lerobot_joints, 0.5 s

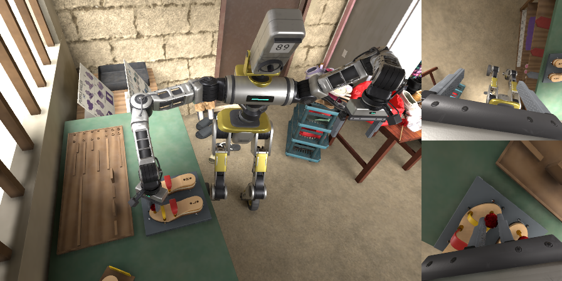R joints 95 67 -109 83 -88 74 41, 468 -434 859, 4 -1 -100, -42 -91 -1, 24. L joints 155 33 -131 80 139 -103 33, 412 231 1230, 0 0 -100, 0 -100 0, 110. Torso joints 377. Base. Camera 983 -289 1787, -69 7 -72, 4 100 6
{"right_j1.pos": 94.8, "right_j2.pos": 66.8, "right_j3.pos": -108.6, "right_j4.pos": 83.2, "right_j5.pos": -87.5, "right_j6.pos": 74.0, "right_j7.pos": 41.1, "right_grip.pos": 22, "left_j1.pos": 154.8, "left_j2.pos": 32.7, "left_j3.pos": -130.9, "left_j4.pos": 79.6, "left_j5.pos": 138.8, "left_j6.pos": -103.1, "left_j7.pos": 32.8, "left_grip.pos": 100, "t1.pos": 376.8, "forward.pos": 0.0, "left.pos": 0.0, "turn_left.pos": 0.0}

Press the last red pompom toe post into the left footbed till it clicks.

{"right_j1.pos": 95.5, "right_j2.pos": 67.1, "right_j3.pos": -108.2, "right_j4.pos": 83.7, "right_j5.pos": -87.5, "right_j6.pos": 75.0, "right_j7.pos": 41.2, "right_grip.pos": 35, "left_j1.pos": 154.8, "left_j2.pos": 32.8, "left_j3.pos": -130.9, "left_j4.pos": 79.7, "left_j5.pos": 138.8, "left_j6.pos": -103.0, "left_j7.pos": 32.9, "left_grip.pos": 100, "t1.pos": 377.0, "forward.pos": 0.0, "left.pos": 0.0, "turn_left.pos": 0.0}
